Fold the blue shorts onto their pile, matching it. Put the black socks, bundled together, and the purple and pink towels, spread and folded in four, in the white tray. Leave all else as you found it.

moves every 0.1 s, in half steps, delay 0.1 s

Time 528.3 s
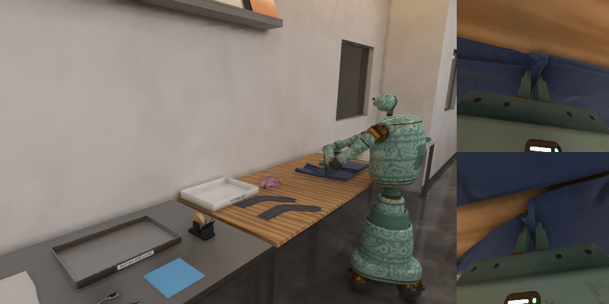C512 R727669838499600500575501433012e793599863 L694669802500600500426500567009e685624731

hold
hold
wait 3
R504496499499502497500 L498496499
R505482498499504497500 L498482499499502502500
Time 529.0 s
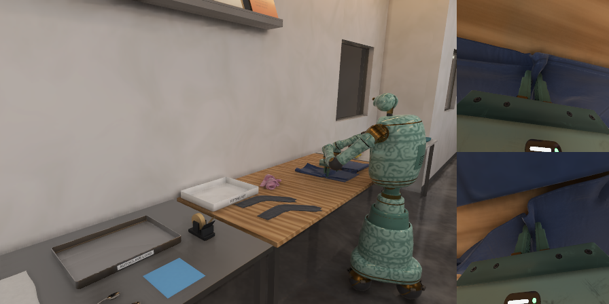C512 R727669838499600500574501433012e793599863 L694669802500600500426500567009e685623731

R506462496501504498500 L497460501500504500500
R506444496501504498500 L497444503500506500500
R503440497499506497500 L495440502500506500500
R503440499500506500500 L495440502499504502500
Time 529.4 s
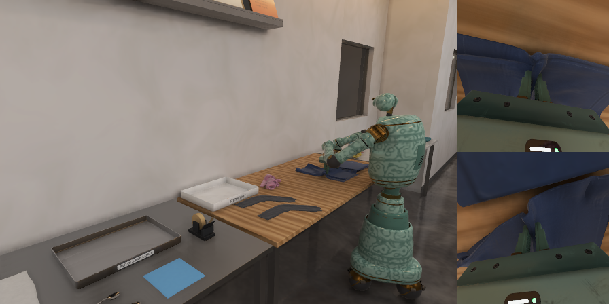C512 R728659838500600500572500431011e793592866 L694659803499600500428499569009e680617733

R500440500503504503500 L494440504503502503500
R499438504506502506500 L496438505506502506500e480468508
R497436503508500507500 L494436504507500509500
R496436505510500508500 L494436504507500509500
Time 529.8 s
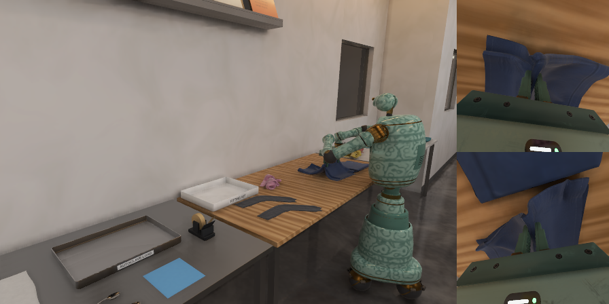C512 R727646838497600503570505429011e794584868 L692646804496600504429494570009e675609735

R495438507510500508500 L496436505508500507500
R494436506508500507500 L494436504508500507500
R494436506508500507500 L494438506507500509500e484460509
R494438506509500510500 L494438506507500509500e488462511
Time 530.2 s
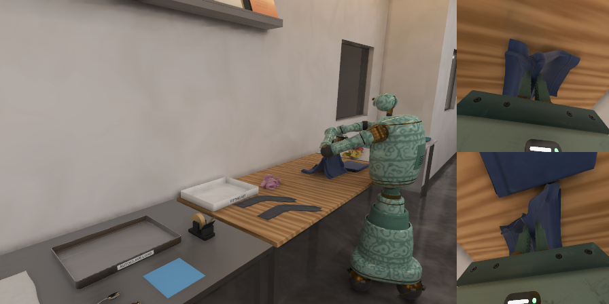C512 R726632840491599510570514430011e794574870 L691632805489599510430485570009e670599737

R493442508509500510500 L494440506507500509500
R490444509508500507500 L493444508509500510500
R490448509510500508500 L490448509509502510500
R488450511511500510500 L488450511511502510500
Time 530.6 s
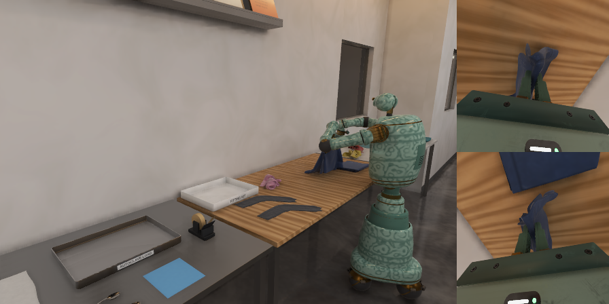C512 R724619842484597517569523431011e794566870 L689619807482597517431476568009e667590738

R486452516512500513500 L486454514512500513500
R482454521514500515500 L482454521514500515500e494470504
R476454526516500516500 L475454527516500516500e497474508
R472456531516500516500 L472454532516500514500e501488509
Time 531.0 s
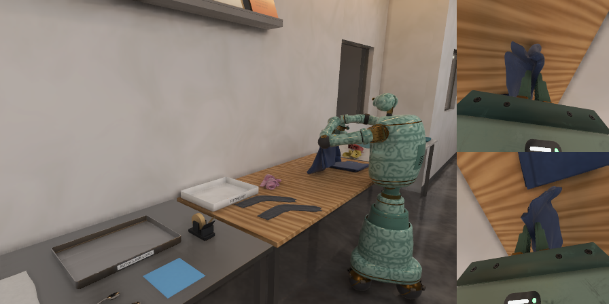C512 R720609846474593526566537434011e795561870 L685608811473593526435463566009e666584740

R468456536514500515500 L468456536516500514500e505500515
R465458541514500514500 L465458539516500516500e508506520
R461460544516500514500 L462460542516500516500e512510521
R459460545516500516500 L461460545516500516500e515514524
